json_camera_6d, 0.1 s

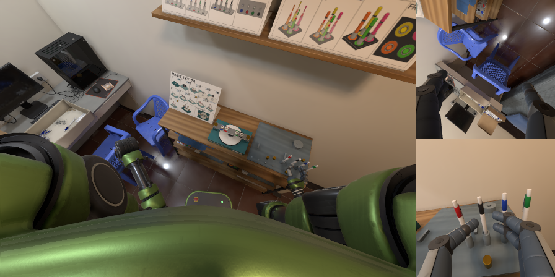R 561 183 875, 45 -69 57, 89 43 -17, 23, tips 0 -21 145, 12 20 147, -12 20 147. L -435 96 806, -35 -4 94, -13 99 0, 126, tips 0 75 145, 12 -74 147, -12 -74 147. Base. Camera 990, 0 -44 -90
{"right": {"position": [0.561, 0.183, 0.875], "rotation": [0.127, -0.577, -0.807, 0.886, 0.432, -0.169], "gripper": 0.023, "thumb": [0.000, -0.021, 0.145], "index": [0.012, 0.020, 0.147], "middle": [-0.012, 0.020, 0.147]}, "left": {"position": [-0.435, 0.096, 0.806], "rotation": [0.928, 0.118, 0.353, -0.125, 0.992, -0.001], "gripper": 0.126, "thumb": [0.000, 0.075, 0.145], "index": [0.012, -0.074, 0.147], "middle": [-0.012, -0.074, 0.147]}, "base": [0.000, 0.000, 0.000]}

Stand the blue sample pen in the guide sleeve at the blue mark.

{"right": {"position": [0.602, 0.194, 0.870], "rotation": [0.024, -0.472, -0.881, 0.844, 0.482, -0.235], "gripper": 0.024, "thumb": [0.000, -0.021, 0.145], "index": [0.012, 0.020, 0.147], "middle": [-0.012, 0.020, 0.146]}, "left": {"position": [-0.434, 0.096, 0.806], "rotation": [0.928, 0.117, 0.353, -0.125, 0.992, -0.001], "gripper": 0.126, "thumb": [0.000, 0.075, 0.145], "index": [0.012, -0.074, 0.147], "middle": [-0.012, -0.074, 0.147]}, "base": [0.000, 0.000, 0.000]}
